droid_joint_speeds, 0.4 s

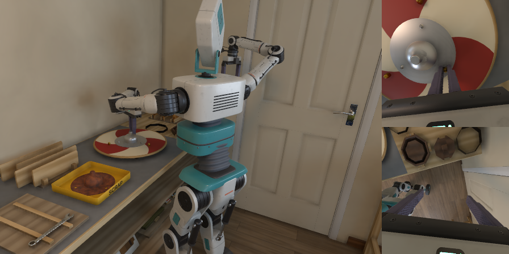R joints 16 126 -3 99 127 -98 6, 316 -478 359, 0 0 -100, 0 -100 0, 128. L joints 77 15 -82 62 -103 88 137, 569 98 45, 0 0 -100, 100 2 0, 12. Torso joints 381. Base. Camera -810 904 684, 68 -64 -35, -67 -74 5

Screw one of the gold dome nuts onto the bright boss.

[0.00, 0.00, 0.00, 0.00, 0.00, 0.00, 0.00, 0.00, 0.01, 0.00, -0.01, 0.00, 0.02, -0.01, -0.26, 1.00, 0.000, 0.000, 0.000, 0.000]
